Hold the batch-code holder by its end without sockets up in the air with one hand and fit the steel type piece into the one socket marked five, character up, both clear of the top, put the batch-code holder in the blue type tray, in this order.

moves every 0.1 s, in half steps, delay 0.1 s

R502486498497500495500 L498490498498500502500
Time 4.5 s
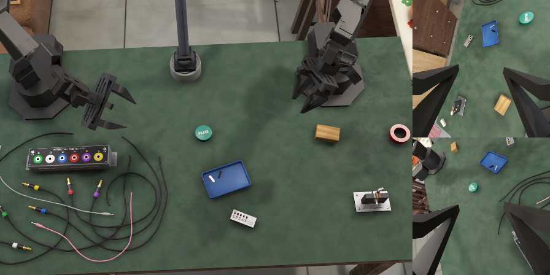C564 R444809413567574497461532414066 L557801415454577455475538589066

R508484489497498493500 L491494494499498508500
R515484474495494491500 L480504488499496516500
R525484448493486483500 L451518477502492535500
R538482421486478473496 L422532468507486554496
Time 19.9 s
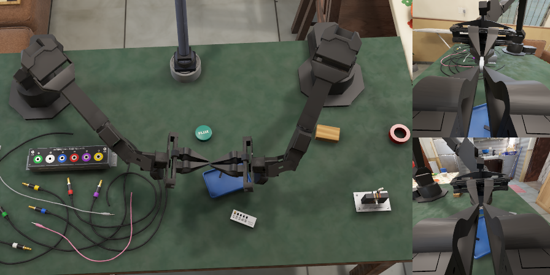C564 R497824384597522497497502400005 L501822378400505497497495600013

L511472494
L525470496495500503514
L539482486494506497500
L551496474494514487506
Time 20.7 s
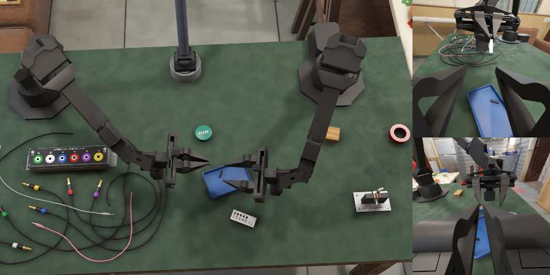C564 R497824384597524497497502400005 L512828370405527515515497599046

R508440501493496515500 L546552435477534431500
R508434501492496525500 L541554436476530429504
R506430499490496533500 L542550434472524426500
R505432495488496534500 L542546432472520426503
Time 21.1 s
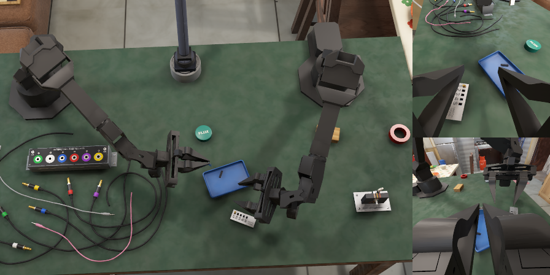C564 R498823384592538500497505400005 L519838362423559524528498596050

R504446490488498536500 L535536437473514432500
R502464486488500532500 L530526442476510441500
R502470488490500525500 L522512455479504456500
R503476492491500517500 L512500468485502471500
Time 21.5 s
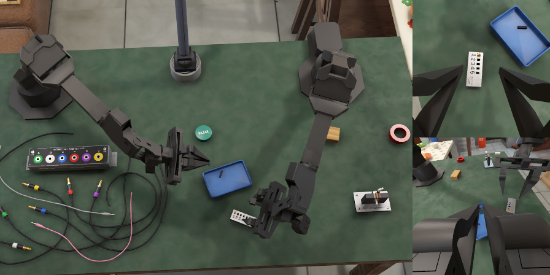C564 R497821382583556498496503400005 L525846354449584521533497594053

L503490480
L498484487
hold
hold
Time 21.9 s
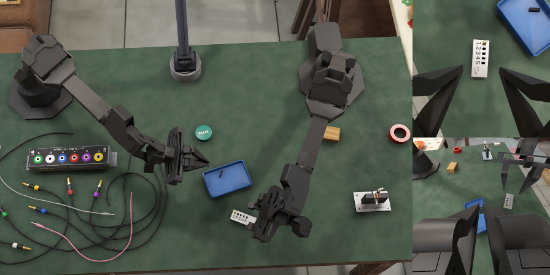C564 R497822382580561498496501400005 L526848352456588519533497594053

L493480493494500501500
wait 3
L497490493497500506500
L501502494500500510494
L503518492502500513500
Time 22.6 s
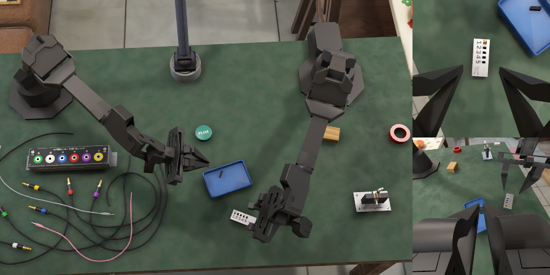C564 R497822382580561498496501400005 L526848352455587519534497594050

L508530491502500513493
L508534491500498510500
L503530492
L499520494499498506500
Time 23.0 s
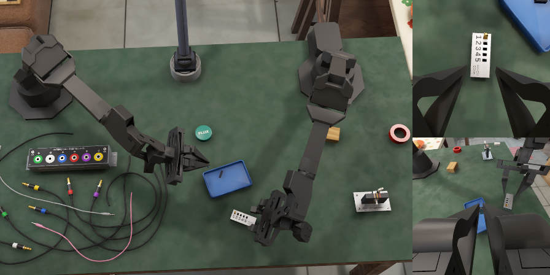C564 R497822382580561498496501400005 L527855351450584520534497594043

L499510496
hold
hold
hold
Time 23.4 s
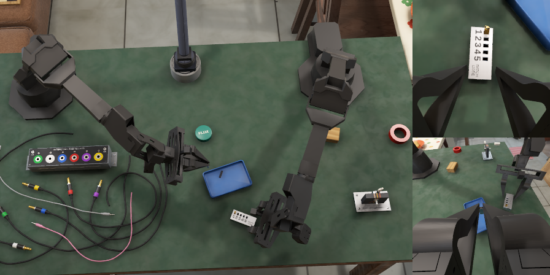C564 R497822382580561498496501400005 L527857352450584521534497594043

L501488494498500502460
L501488494498500502460
L501488494497500504460
L501484492495500503467
hold
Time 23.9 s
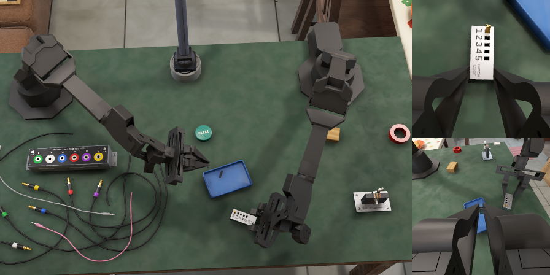C564 R497822382580561498496501400005 L527858352450584521534497594030

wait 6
L500454488493498503500
L496426485489498504500
L482406499489492504500
L463388514489488504500
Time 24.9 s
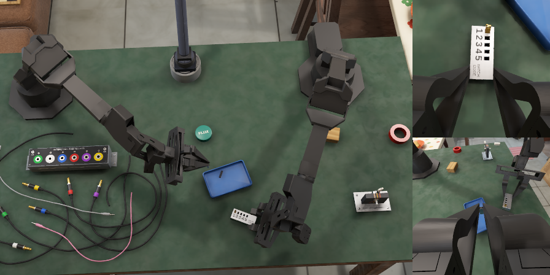C564 R497821382580561498496501400005 L527854352449584520532496595029

L445384537489482504500
L429396559491478503500
L425404570491474503500
L427408573489470502500
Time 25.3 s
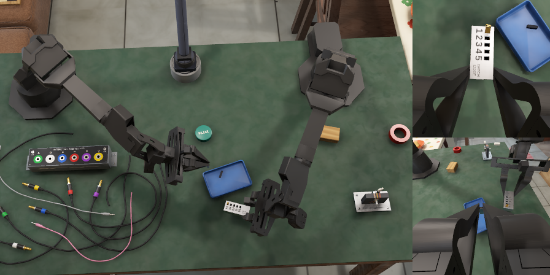C564 R497821382580561498496501400005 L519845359448585514521496598029

L429410573489468502500
L431412571489468502500
L436416566489472504500
L443422557491476505500
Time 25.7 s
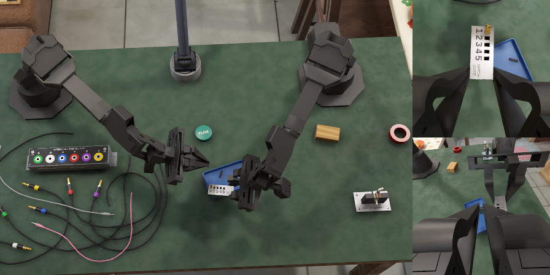C564 R497821382580561498496501400005 L508836372448585503502498600029

L458432542491482505500
L473442528491488505500
L485452514491492505500
hold
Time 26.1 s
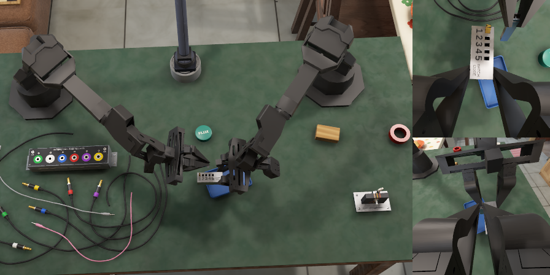C564 R497821382580561498496501400005 L504833376448586499495498600029

hold
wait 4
R510478502496498497500
R512480500494498499500
R516484499492496501500
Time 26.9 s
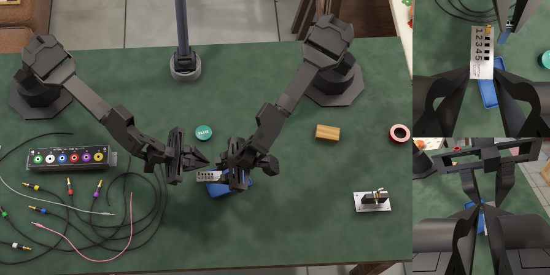C564 R497822382579561498497500400005 L504833376449586498495499600029

R519486497492496501500
R519488495491496503500
R517490493491498503500
R515488493489498502500
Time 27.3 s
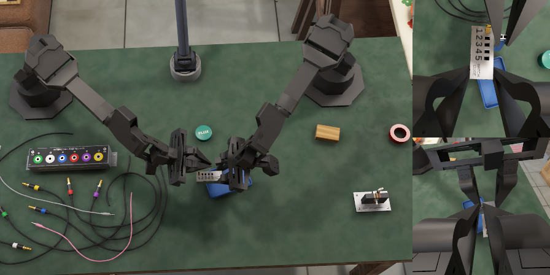C564 R498824381577564497498498400005 L504833376449586498495499600029

R515486494489498502500
R515482496
R513480498494498499500
hold
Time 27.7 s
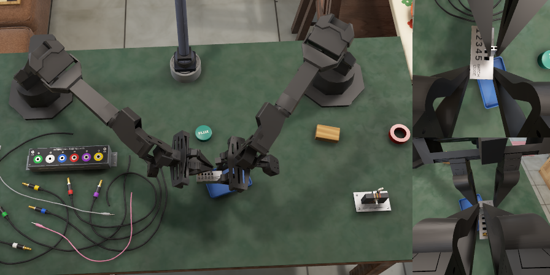C564 R499826380575566496499495400005 L504833376449586498495499600029

hold
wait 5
R509472497
R507474495
R507476493497502495500
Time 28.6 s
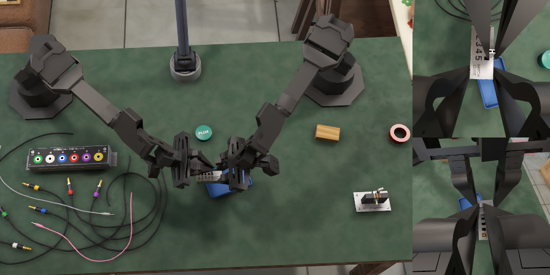C564 R500827380574567496500494400005 L504833377449586498495499600029

R505476493
R505478493
R505480493
R505482495
R505484495499500496500
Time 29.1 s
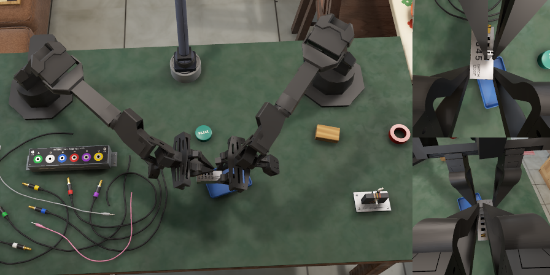C564 R500827380574567496499494400005 L504833377449586498495499600029

R505484497
R505484497498500498500
hold
hold
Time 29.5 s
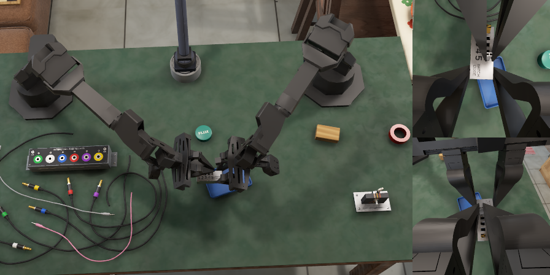C564 R500828380574567496500495400005 L504833377449586498495499600029

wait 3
R502484498
R502492500
R500500498
R500504498
R501506496
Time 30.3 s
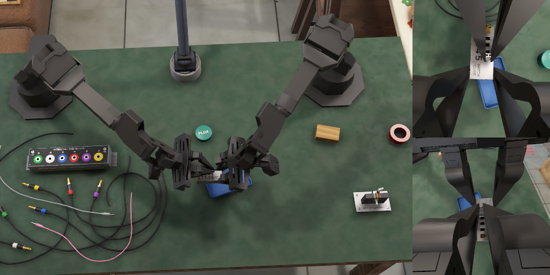C564 R500829380574567496499494400005 L504833377449586498495499600029

R499512496
R499518494
R497520493
R497524495
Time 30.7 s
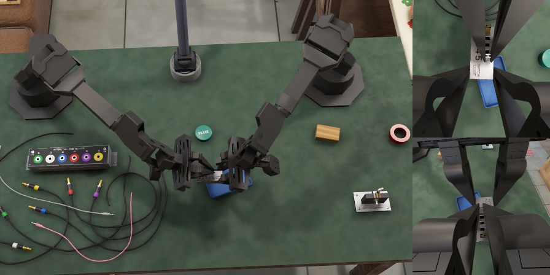C564 R500831380575566495500494400005 L504834377450586498495499600029

R497522495
R495522495
R494522497
hold
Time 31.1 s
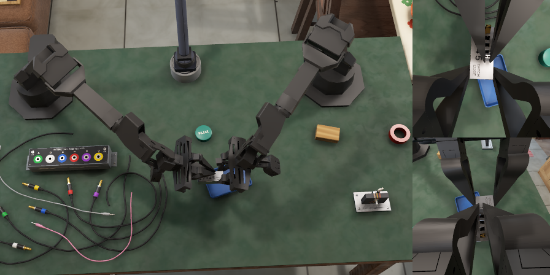C564 R501832379576565495499493400005 L505834377450587498495499600029

hold
R492520497
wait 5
R496508497500500500500
R499494496498500498500
R501468496495500495500
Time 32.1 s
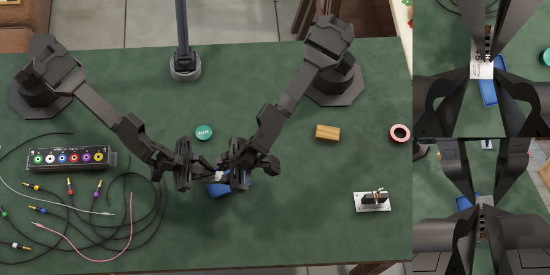C564 R501832379576564495499493400005 L505834377450587498495499600029

R503440494493500493500
R503430494
R503424494493502491500
R503424494
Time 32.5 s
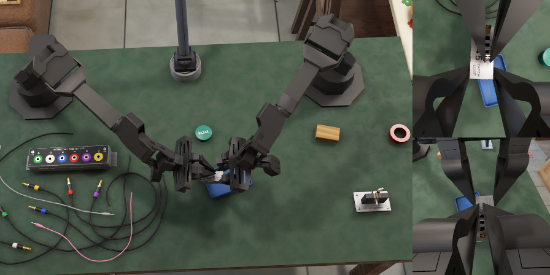C564 R500832380576565495500494400005 L505834377450586499494498600029

R503424494492502488500
hold
hold
hold
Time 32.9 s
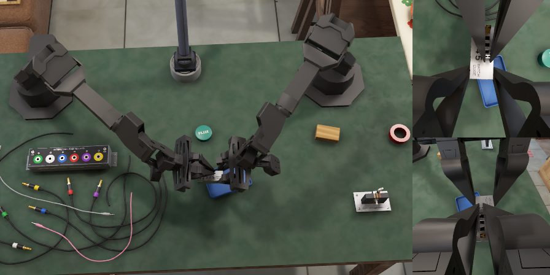C564 R500831380576565495499493400005 L505834377449586498494499600029

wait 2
R505430495492502488515 L490458498
R503430494492502488518 L490458496494500509500
R498432498493502491500
R491436503495500493510
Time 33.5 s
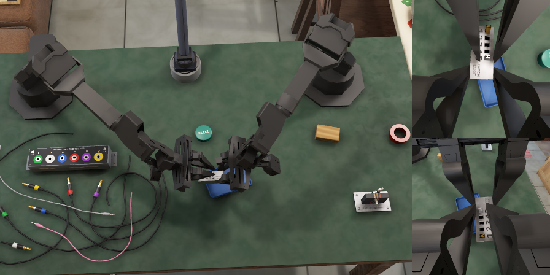C564 R500829379576564494499493400023 L504833377448586499494498600029

R477428504
R461416505495500495504 L495462495493498507500
R440404504495500493500 L502470498493492507500
R424400505495500493504 L511482506493480507500
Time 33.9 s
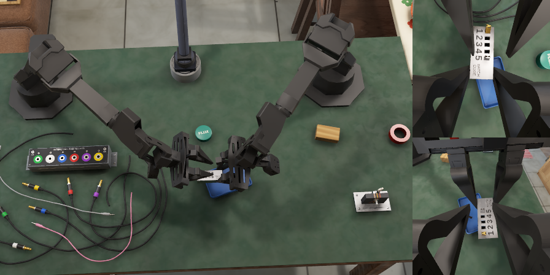C564 R496825381576565495500493400033 L504833377448585498494498600029

R409404509 L529506519494462509500
R401410511 L544526530496446510500
R405418512495502493500 L556540540496438510500
R415424512495502493503 L559544545496436510500
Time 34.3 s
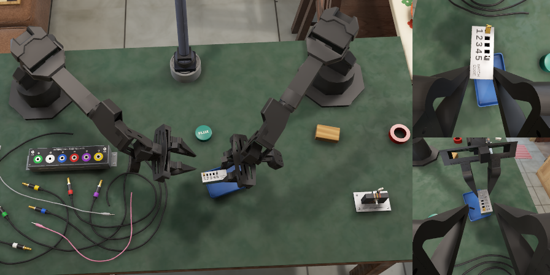C564 R482816383576565495500493400037 L511841381449585486469497595029

R436436509 L550530537494448509500
R456446509 L534512526495464507500
R475456506 L516494513
L504482503493490505500
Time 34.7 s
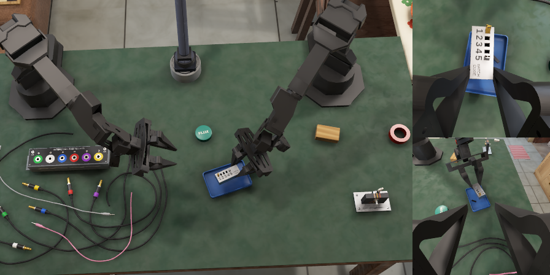C564 R474813384576564495499493400040 L518849386452584475448496586029

R494464501 L498476498493496505500
hold
L494472497
hold
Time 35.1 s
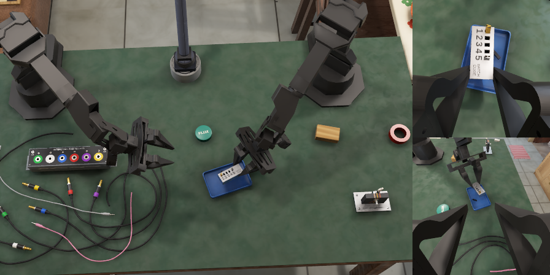C564 R473812384576564495500493400040 L519849386453584474446496584029

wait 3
L493482493497498504500
L495492491500498502500
L498504489502496498500
L502518488505494497500
L504520487505494497500
L504520489502494498500
